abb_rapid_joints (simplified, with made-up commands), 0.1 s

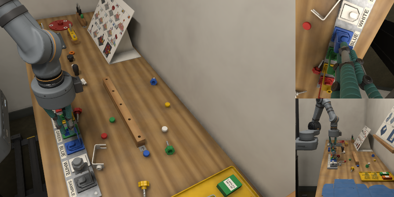R joints -67 110 14 132 -10 39 -25, 312 -34 114, 0 0 -100, -48 -88 0, 16. Torso joints 786. Base. Camera 318 -529 672, 36 63 -69, 89 -46 4
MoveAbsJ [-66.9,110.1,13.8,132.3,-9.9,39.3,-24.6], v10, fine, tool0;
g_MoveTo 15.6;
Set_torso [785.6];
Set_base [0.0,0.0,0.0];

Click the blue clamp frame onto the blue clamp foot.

MoveAbsJ [-67.0,110.1,15.4,132.7,-9.4,37.0,-23.9], v80, fine, tool0;
g_MoveTo 0.2;
